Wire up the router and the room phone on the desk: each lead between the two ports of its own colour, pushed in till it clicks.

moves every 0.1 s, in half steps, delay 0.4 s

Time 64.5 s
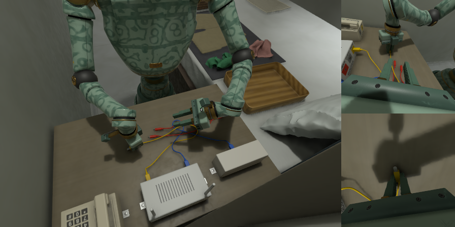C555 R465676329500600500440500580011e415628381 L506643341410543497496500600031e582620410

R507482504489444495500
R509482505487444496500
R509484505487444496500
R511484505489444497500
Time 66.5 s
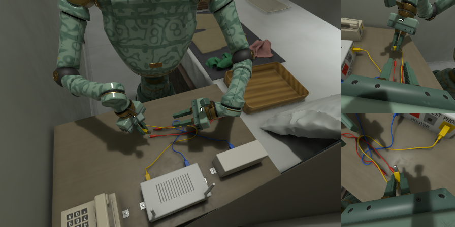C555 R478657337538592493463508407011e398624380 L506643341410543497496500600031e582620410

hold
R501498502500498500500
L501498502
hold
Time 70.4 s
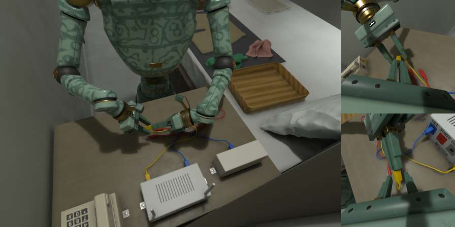C555 R482657340559581503504500400032e396626386 L486652339409542496531572562007e563629408

hold
hold
R500498500500500500467
hold
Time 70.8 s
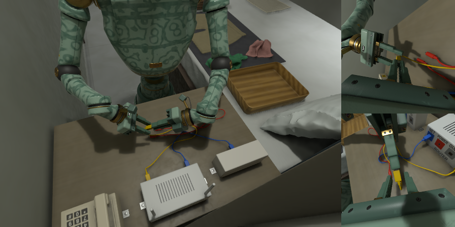C555 R482657340570571503504500400032e394628391 L486652339410543496543590503007e561630409

hold
hold
hold
hold
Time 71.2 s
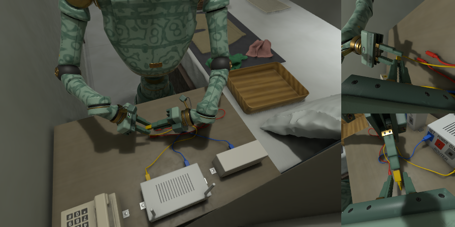C555 R482657340570571503504500400015e394628391 L486652339409542496542591501007e560630409

L500500500500500500524
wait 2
R501500502 L499498502
L516490503
L547478504
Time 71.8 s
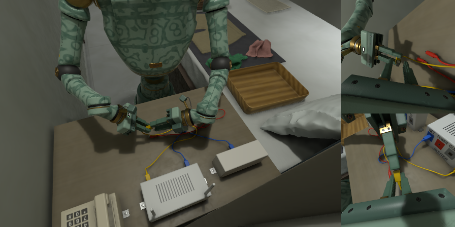C555 R482657340570571503504500400014e394628391 L486652339409542496542591501031e560630409

R477500480503512503500 L574466503
R437502444507536511500e478490498 L591458502
R411504419512552516500e473484494 L574464503
R401506412511556518500e474480488 L537480501
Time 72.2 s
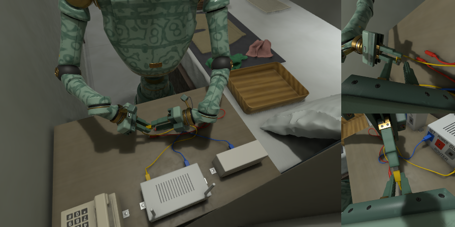C555 R482657340570571503504500400014e394628391 L488651340409542496542591501031e562630409

R401506412511556520500e480478484
R399506413511556518500e486478477
R399506413511556518500e490478472 L499500502
R400506414511556520500e498478466
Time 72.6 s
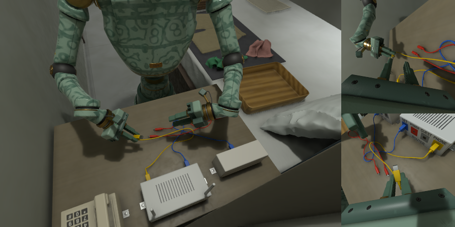C555 R468658327563577489475506403014e390626390 L505644340409542496542591501031e574626412

R405510413511556520500e512480460
R410520409511558518500
R433534411511554518500
R459546419509548517500
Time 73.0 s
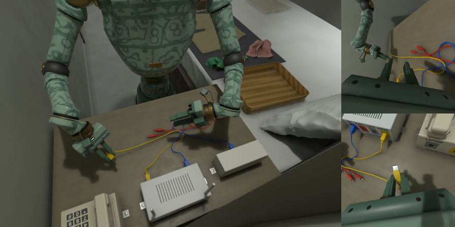C555 R446660308543586474437508423014e386621386 L505643340409542496542591501031e574626412

R484538443505532512500
R497518476500514506500
hold
hold
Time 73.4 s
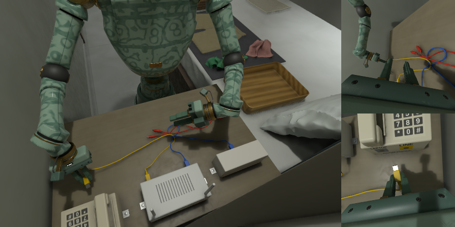C555 R429666288519593470410504456014e392617375 L505643340409542496542591501031e574626412

R502498501
hold
hold
R502498501
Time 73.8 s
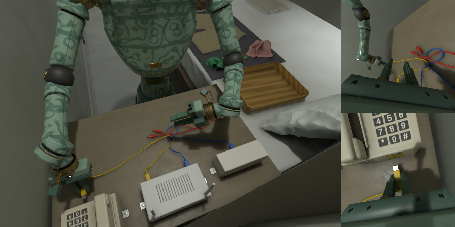C555 R428669283511594469406500466014e400615369 L505643340409542496542591501031e574626412

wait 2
R500498500
hold
R498498499
R494498492
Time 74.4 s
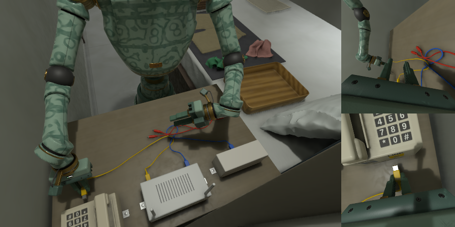C555 R428669283512594469406500465014e400615369 L505643340409542496542591501031e574626412

R489498486
R494498486
R502498488
R505498489
R505498489
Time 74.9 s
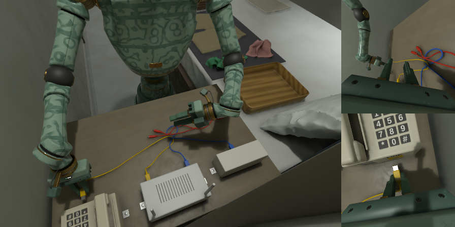C555 R427669282512594469406500465014e400614368 L505643340409542496542591501031e574626412

R504498487
R504498487
R502500492
hold
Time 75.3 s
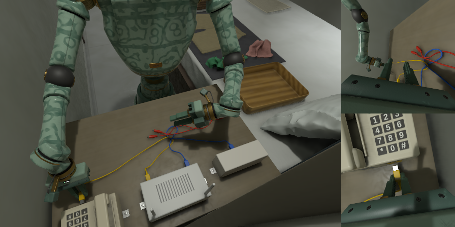C555 R427669279512594469406500465014e402612366 L505643340409542496542591501031e574626412

R501498498500500500500
hold
hold
R503498490
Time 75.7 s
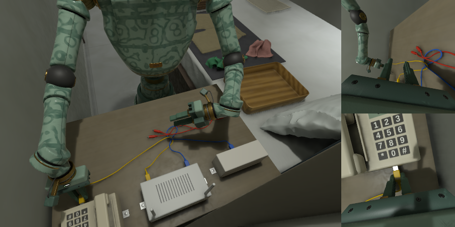C555 R428669277511595470406500465014e405610364 L505643340409542496542591501031e574626412

R505498485
R506498481
R506498479
R507500475
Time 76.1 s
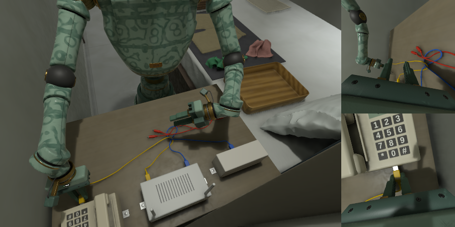C555 R428669276511595470406500465014e405610363 L505643340409542496542591501031e574626412

R509500471
R509500471
R508500473
hold
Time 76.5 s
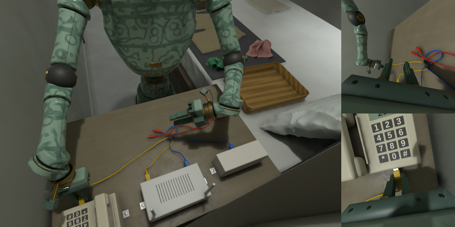C555 R428669275511595471407500464014e407608361 L505643341409542496542591501031e574626412

R507500477
R505500485
R502500494
R500500500
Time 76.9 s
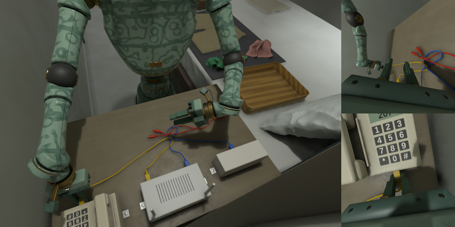C555 R429669274511595472407500464014e410606359 L505643341409542496542591501031e574626412

R499498504
hold
hold
hold
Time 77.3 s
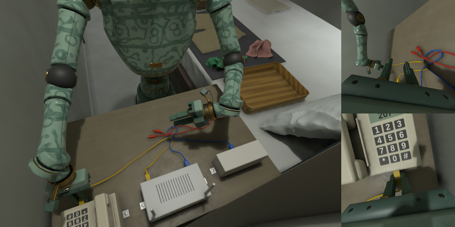C555 R429669274511595471407500465014e408608360 L505643340409542496542591501031e574626412

R499498502500500500515 L485506500515482492500e495508511
R500498500 L471514498530462484500
L468518497535456481500
R499494502 L470518497537456480500
R499470504 L471518498537456480500
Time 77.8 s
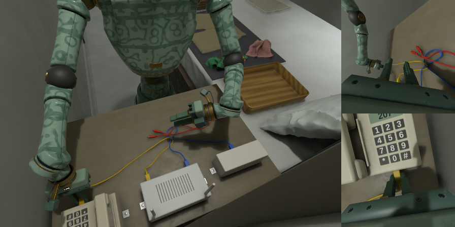C555 R429669274511595470406500465014e407609361 L505643340409542496542591502031e574626411

R497442511 L471518498535456481500
R488420534 L471518500535456481500e472504483
R483414551 L470518502537456482500e463504476
R487444538 L472518502537456480500e461500470
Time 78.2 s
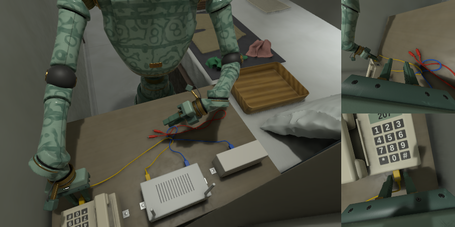C555 R429668274511595470406500465029e407609362 L498647339420557483548579537031e573627413

R496480513 L474520503537456480500
L475524501537456482500
R500500500 L476526503537456482500
L479528506535456479500
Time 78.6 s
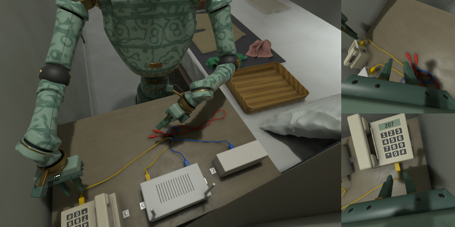C555 R426653281511594469406500465029e398611366 L492652339436573476539558571031e568628409

L484530506535456479500
L492534506537456482500
L500534506534460483500
L503520505520476489500
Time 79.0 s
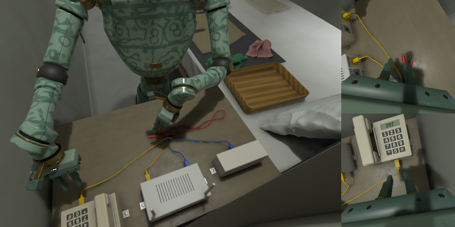C555 R426650282511595470406500465029e396611367 L486657339455587481518530594031e558627402

L499506502506492495500
L499500502
L500498500500500500500
hold
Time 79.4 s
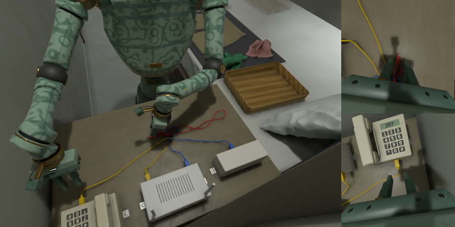C555 R426650282511595470406500465029e396611367 L484665340473596494488503599031e548624396

hold
R499500502
hold
hold
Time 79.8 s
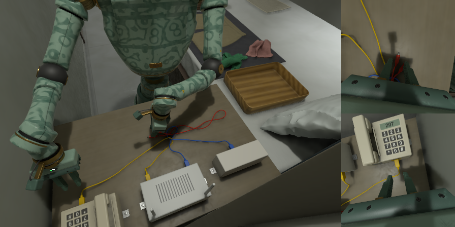C555 R426650282511595470406500465029e396611367 L484665340475597496485500599031e547623395

hold
L492520500500500500493
L485538500
L488532498
L496518499
L500516500
L502520501
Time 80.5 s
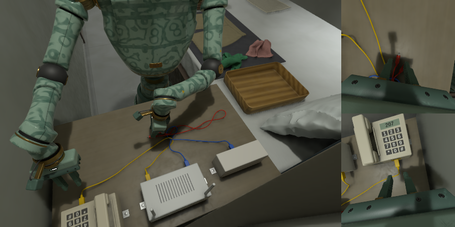C555 R426651282511595470406500465029e396611367 L484667340475597496485500599024e546624395

L500516500
L500510500
L505502504
L511500503
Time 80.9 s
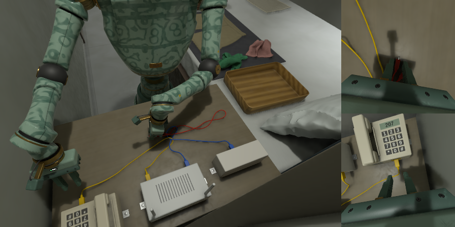C555 R426651282511595470406500465029e396611367 L482673340475597496485500599024e544624396

L510500503
L506500502
L504500501
hold
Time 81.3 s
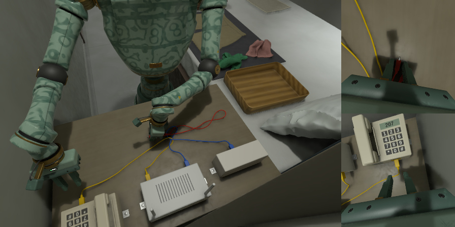C555 R426651282511595470406500465029e396611367 L482675340475597496485500599024e544625397

hold
L500498500500500500476
hold
hold
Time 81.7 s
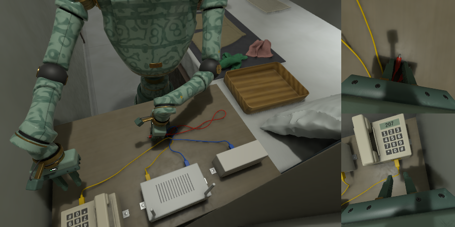C555 R426651282511595470406500465029e396611367 L484676340475597496485500599024e545625397

hold
hold
hold
L506450502500488500500
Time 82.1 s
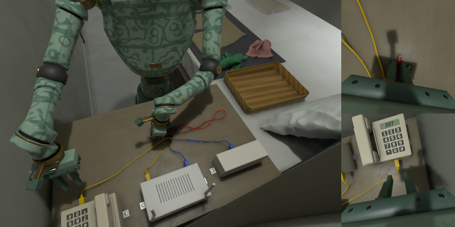C555 R426651282511595470406500465029e396611367 L484675340475597496485500599011e545625397

L518406501500474500500e518496497
R499498502 L553412503500460500500
L586440505502450501500
L609470505502444501500
L617492506502444501500
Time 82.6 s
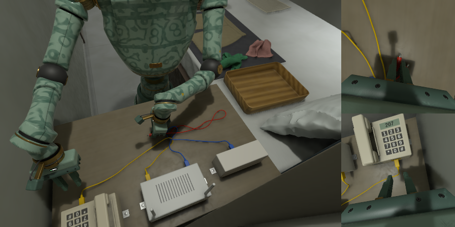C555 R426651282511595470406500465029e396611367 L485668340475597494478501598010e546625397

L623500508500442500500e572508551
L622502509501442498500e566506553
L621502509502444499500e560498551
L623502508500444500500e558494551
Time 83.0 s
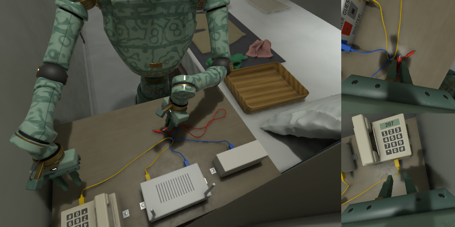C555 R426651282511595470406500465029e396611367 L501657341478597486448500586010e558626401

L621502509500444500500
L621502509501444498500
L621502509501444498500
L619504506500444500500e537488538
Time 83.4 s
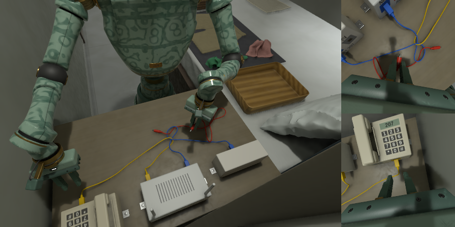C555 R426650282511595470406500465029e396611367 L531658343487597478414500551010e573626412

L618514498500444500500e523492528
L608526486501446498500
L588538470501450498500
L561542462500460500500
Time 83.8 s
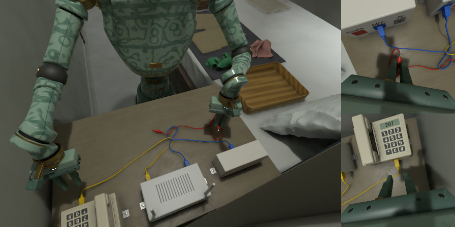C555 R426651282511595470406500465029e396611367 L558658345497597475401500511010e585624422

L528528475498476499500
hold
hold
L498498499
